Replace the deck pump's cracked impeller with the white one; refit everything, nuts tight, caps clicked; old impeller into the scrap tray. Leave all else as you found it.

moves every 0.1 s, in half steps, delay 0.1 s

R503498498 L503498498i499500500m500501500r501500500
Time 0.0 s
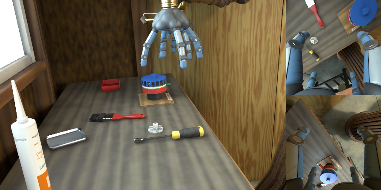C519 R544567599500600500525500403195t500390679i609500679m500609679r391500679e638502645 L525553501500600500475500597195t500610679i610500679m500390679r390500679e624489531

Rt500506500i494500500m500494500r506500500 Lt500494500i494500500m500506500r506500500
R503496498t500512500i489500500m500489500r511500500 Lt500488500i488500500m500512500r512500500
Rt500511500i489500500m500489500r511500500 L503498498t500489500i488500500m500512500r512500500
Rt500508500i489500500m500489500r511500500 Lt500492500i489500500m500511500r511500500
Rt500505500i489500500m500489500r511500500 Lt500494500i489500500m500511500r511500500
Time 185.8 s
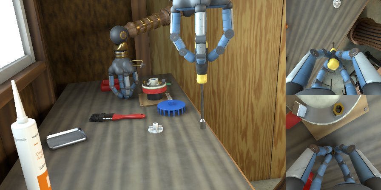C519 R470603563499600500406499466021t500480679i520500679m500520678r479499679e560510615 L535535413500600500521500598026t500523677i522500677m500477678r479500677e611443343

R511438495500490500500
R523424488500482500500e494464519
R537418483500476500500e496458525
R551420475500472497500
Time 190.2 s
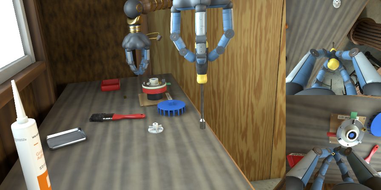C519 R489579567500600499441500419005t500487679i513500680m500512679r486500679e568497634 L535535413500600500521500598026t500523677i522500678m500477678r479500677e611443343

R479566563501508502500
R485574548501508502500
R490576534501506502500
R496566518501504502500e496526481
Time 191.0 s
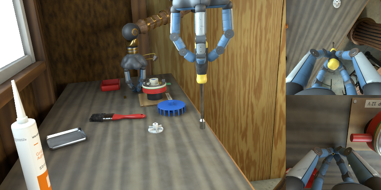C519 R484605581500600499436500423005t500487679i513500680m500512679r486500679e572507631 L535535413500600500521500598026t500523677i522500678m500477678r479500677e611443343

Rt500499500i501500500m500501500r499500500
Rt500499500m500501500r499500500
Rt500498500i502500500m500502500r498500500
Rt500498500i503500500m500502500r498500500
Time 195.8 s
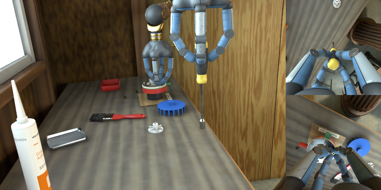C519 R513585541500600500470500405007t500487679i513500679m500513680r488500679e568502630 L535535413500600500521500598026t500523677i522500678m501477678r479500677e611443343

hold
Li484497492m501524486r515501492
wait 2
R504498502500488500500
R504498502500476500500
R503496500500472500500
R503496500500474500500
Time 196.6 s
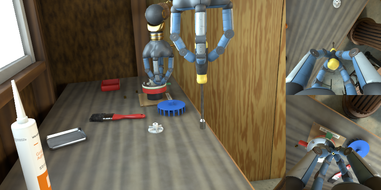C519 R513585542500600500482500402007t500487679i513500679m500513680r488500679e567500630 L535535412500600500521500598026t500523677i522500678m501477678r479500677e611443343

R501496502500480500500
R501496502500488500500
hold
R503494500
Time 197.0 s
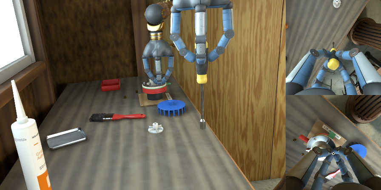C519 R513585542500600500495500400007t500487679i513500679m500513680r488500679e567499630 L535535412500600500521500598026t500523677i522500678m501477678r479500677e611443343

R503478500e492486499
R500462500e490478500
R484452499e484474495
R464452499500502500500e477476485
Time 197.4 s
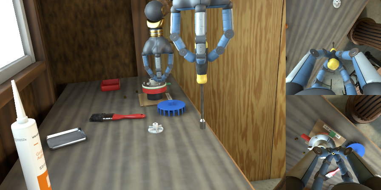C519 R512579542500600500494500400007t500487679i513500679m500513680r488500679e565495631 L535535413500600500521500598026t500523677i522500678m501477678r479500677e611443343

R434470498500504500500e466480470
R412492498500506500500e460492455
R400514496500506500500e457502445
R400532496498508501500e458510439
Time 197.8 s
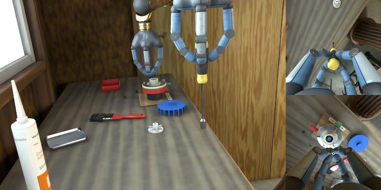C519 R499574541501600500492500400007t500487679i513500679m500513680r488500679e560492626 L535535413500600500521500598026t500523677i522500678m501477678r479500677e611443343

R409550497500508503500e463518436
R417562499501508504500e469528434
R432578498501506504500e473534433
R448588501500506503500e480540435
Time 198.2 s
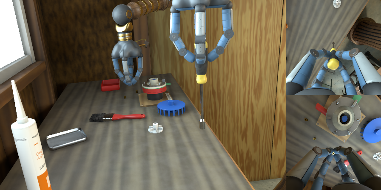C519 R476587540501600499485499401007t500487679i513500679m500513680r488500679e550497609 L535535412500600500521500598026t500523677i522500678m501477678r479500677e611443343

R468580501
R488566501501502504500
R500548503
R504530502t500505497i492500496m500491495r507499496
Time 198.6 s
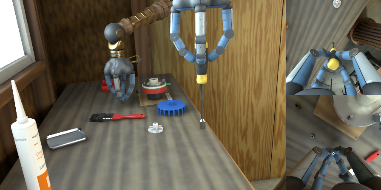C519 R469603540501600499483499401007t500487679i513500679m500513680r488500679e550504602 L534535412500600500521500598026t500523677i522500678m501477678r479500677e611443343

R504514499t500502499i497500499m500497499r503500499
R503504500t500499500i501500500m500501500r499500500
Rt500499500i501500500m500502500r499500500
Rt500498500i502500500m500502500r498500500
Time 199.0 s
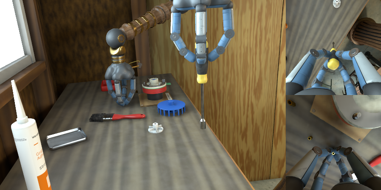C519 R469606540500600499483499401009t500485680i514500680m500514680r487500680e550505602 L535535412500600500521500598026t500523677i522500678m501477678r479500677e611443343

Rt500498500i503500500m500503500r498500500
Rt500495500i507500500m500507500r493500500
Rt500493499i508500499m500508499r492500499
Rt500493499
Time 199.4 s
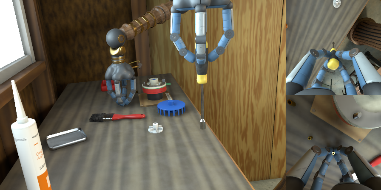C519 R469606540500600499483499401014t500483679i516500679m500517679r485500679e550505602 L535535412500600500521500598026t500523677i522500678m501477678r479500677e611443343

Ri502500500m500502500r498500500
Rt500500501m500499500
Rt500503500i499500500
Rt500503500 Lm500524485r515502492
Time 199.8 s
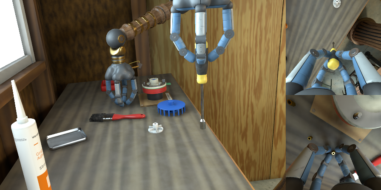C519 R469606540500600499483499401025t500477679i522500679m500522679r479500679e550506602 L535535412500600500521500598026t500523677i522500678m501477678r479500677e611443343

Rt500502499i496500498m500496498r504500498
Rt500504498i491500496m500492496r509500496
R503496500t500500501i500500501m500500501r500500501
R503484500t500499501m500503502r497500502
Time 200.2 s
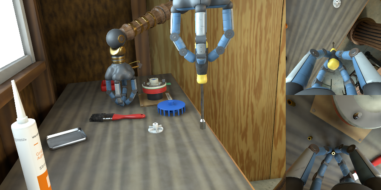C519 R469606540500600499483499401015t500481677i516500676m500516676r484500677e550506602 L535535412500600500521500598026t500523677i522500678m500477678r479500677e611443343

R503466500500502500500t500495501i508500502m500508502r492500502
R504440502500508500500t500490500i511500500m500511500r489500500e493472510
R510416503500514500500t500489500i512500500m500512500r488500500e491460519
R520402507499518498500t500492500e497458530
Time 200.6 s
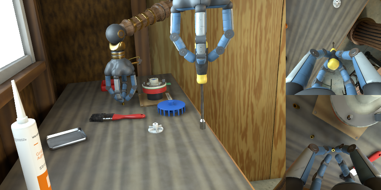C519 R470597540499600500479499402032t500474679i525500678m500525678r475500678e550500606 L535535412500600500521500598026t500523677i522500678m500477678r479500677e611443343

R533400508499522498500e503462535
R548408515500528500500e512466543
R566420519500530497500r499500500
R582444524500530497500
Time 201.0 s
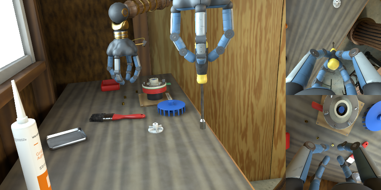C519 R478576543499600500461499408044t500468679i532500679m500532679r468500679e554492618 L535535412500600500521500598026t500523677i522500678m500477678r479500677e611443343

R593468526499530498500
R600500528499528498500e549518553
R594526527500524497500
R574546520499518496500
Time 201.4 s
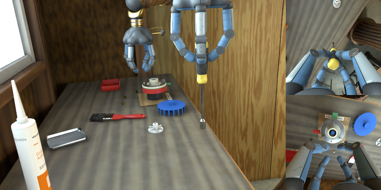C519 R498572549498600500442499418044t500468679i532500679m500532679r468500679e566495631 L535535413500600500521500598026t500523677i522500678m500477678r479500677e611443343

R548558512498514497500
R524554505
R508540501502502499500
R503522500
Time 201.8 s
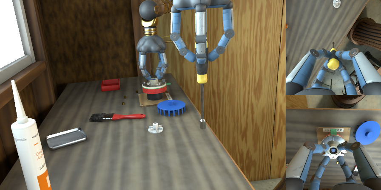C519 R506583551500600499436499423044t500468679i532500679m500532679r468500679e571503633 L535535413500600500521500598026t500523677i522500678m500477678r479500677e611443343

hold
hold
Rt500502500i497500500m500499500r502499500
Rt500505500i495500500m500496500r504499500
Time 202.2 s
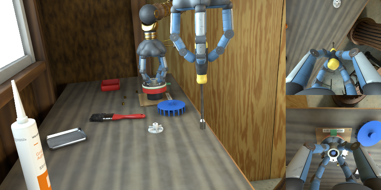C519 R506585551500600500436500423044t500468679i532500679m500532678r468501679e571503633 L535535412500600500521500598026t500523677i522500678m500477678r479500677e611443343

hold
Rt500505500i495500500m500496500r504500500
Ri499500500m500496500r504500500
Rt500503498i493500497m500495498r505500498
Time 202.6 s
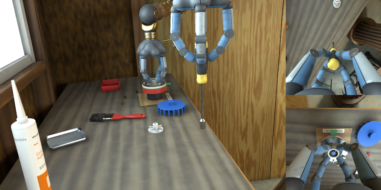C519 R506585551500600500436500423036t500473679i528500680m500528679r473500679e571503633 L535535413500600500521500598026t500523677i522500678m500477678r479500677e611443343

Rt500508495i487500493m500489494r511500494
Rt500509495i484500492m500486493r513500493
Ri486501493m500487494
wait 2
R503482500i486500493m501488494e492486499
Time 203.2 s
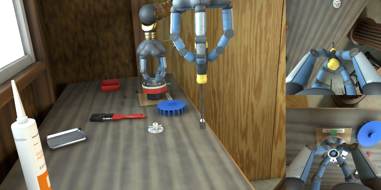C519 R506585551500600500436500423034t500474678i527500678m499527678r474500678e571503633 L535535413500600500521500598026t500523677i522500678m500477678r479500677e611443343

R503464500
R502456499t500509496i485500493m501487494r513500494
R503456500
R505452511t500510495i483500492m501485492r515500492
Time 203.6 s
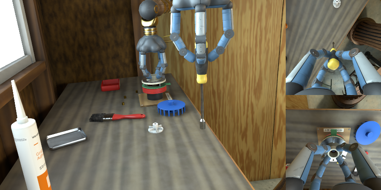C519 R506578551500600500436500423033t500474678i527500678m500527678r474500678e570499634 L535535413500600500521500598026t500523677i522500678m500477678r479500677e611443343

R508452524t500512494i481500490m501483491r517500491
R513462545i480500490m501482491r518500491
R517474564e534478540
R518490576m500482491
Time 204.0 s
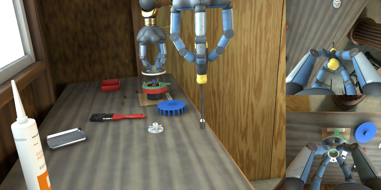C519 R508570558500600500436500423033t500474678i527499678m500527678r474500678e576494641 L535535412500600500521500598026t500523677i522500678m500477678r479500677e611443343

R520506577
R520520572
R518530569
R516538565e544512523
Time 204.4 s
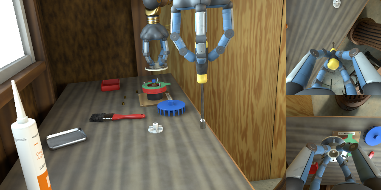C519 R512572575500600499436499423033t500474678i527499678m500527678r474500678e588496649 L535534413500600500521500598026t500523677i522500678m500477678r479500677e611443343

R515546561e539510519
R515554551e533518511
R514562542e525526504 Lm502524486r515501493
R510566530e518530497
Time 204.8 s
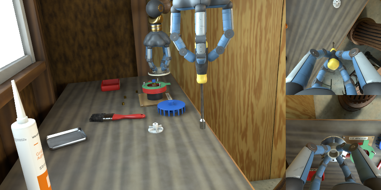C519 R514584587500600499436500423033t500474678i527499678m500527678r474500678e597500652 L535535413500600500521500598026t500523677i522500678m500477678r479500677e611443343

R508568521e510528493
R507556512
R504544505
R503530500
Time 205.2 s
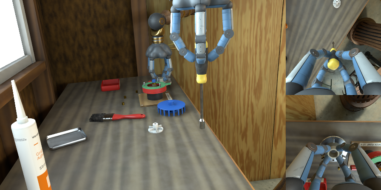C519 R515598592500600500436500423033t500474678i527499678m500527678r474500678e599505651 L535535413500600500521500598026t500523677i522500678m501477678r479500678e611443344

R503522498t500510496i485500493m501487494r513500494
R503510498t500503499i495500498m500495498r505500498
Rt500499500i501500500m500501500r499500500
R503498500t500499500i501500500m500501500r499500500
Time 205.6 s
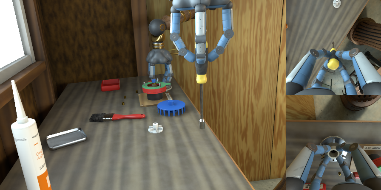C519 R515603592500600500436500423035t500473679i528499679m500528678r473500678e599507650 L535535413500600500521500598026t500523677i522500678m501477678r479500678e611443344

Rt500498500i501500500m500501500r498500500
Rt500498499i502500499m500502499r498500499
Rt500498499
hold
Rt500498501i502500501m500501501r498500501
Rm500501501
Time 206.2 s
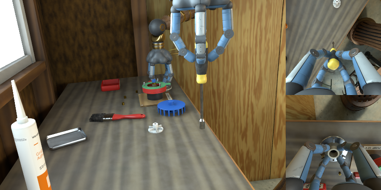C519 R516603592500600500436500423042t500469679i532499679m499531678r469500678e599507650 L535535413500600500521500598026t500523677i522500678m501477678r479500678e611443344

hold
Rr498500501
hold
R502496499
R502486499
R502472499t500503500i497501500m501499501r502500500
R501454494t500505500i495501500m501497501r505500500
R499438486t500505500i495500500m500496500
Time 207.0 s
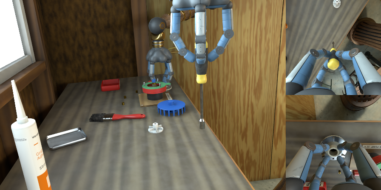C519 R515600592500600500436500424042t500469679i531500679m500531678r469500679e599506651 L535535413500600500521500598026t500523677i522500678m501477678r479500678e611443344

R496426468t500505500i494500500m500495500r505500500e473468500
R492422449t500504500i495500500m500495500r505500500e457466492
R488428432t500502499i496500498m500496498r504500498e443474480
R483440419t500510495i486500493m500486493r514500493e435486468
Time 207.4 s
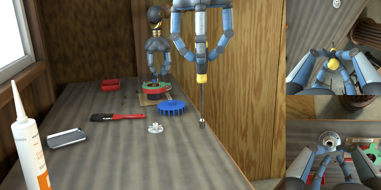C519 R514583584499600500436500424029t500476679i524500679m500525679r475500679e592498650 L535534413500600500521500598026t500523677i522500678m501477678r479500678e611443344

R481454407t500503499i496500498m500496498r504500498e428492459
R481470403t500507497i489500495m500489495r511500495e426498450
R482488401t500511494i483500490m500484491r516500491e427506442
R483508406t500513493i482500489m500482490r518500490e435516438
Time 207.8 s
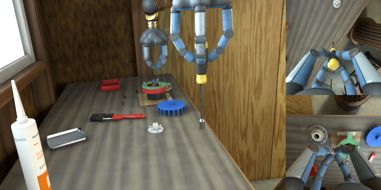C519 R509574563500600500436500424011t500483675i513500674m500514674r486500674e576497640 L534535413500600500521500598026t500523677i522500678m501477678r479500678e611443344

R488530432t500491505i512500507m500511507r488500507e456524450
R494544462m500512507e479526468
R501544487i512501506e494524482
R503538500e500518490
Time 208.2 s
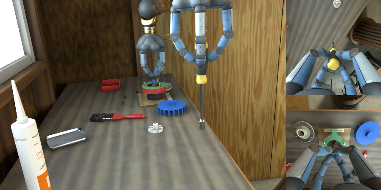C519 R506582550500600500436500423022t500479678i519500678m500520678r480500678e570502633 L534535412500600500521500598026t500523677i522500678m501477678r479500678e611443343

R502522503e501512494
hold
Lt501484491m500524486r515501492
Rt500503500i497500500m500498500r503500500
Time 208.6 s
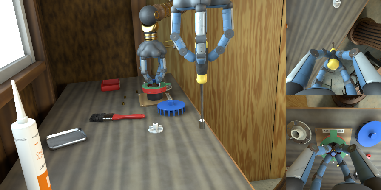C519 R506586551500600500436500423026t500477679i523500679m500522679r477500679e571504632 L535535413500600500521500598026t500523677i522500678m501477678r479500678e611443343

Rt500506500i495500500m500492500r505500500
Ri495500500m500495500r506500500
Rt500506500i494500500m500495500r506500500
Rt500505500i494500500m500495500r506500500
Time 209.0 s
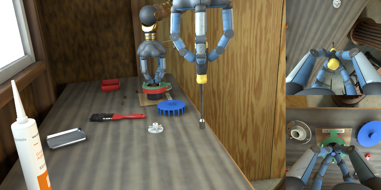C519 R506586551500600500436500423015t500483679i518500679m500517679r483500679e571504633 L535535413500600500521500598026t500523677i522500678m500477678r479500678e611443343

Rt500505497i493500496m500493496r507500496
Rt500513491i481500487m500480487r519500487
Rt500519486i472500479m500471479r528500479
Rt500520486i471500479m500470479r529500479
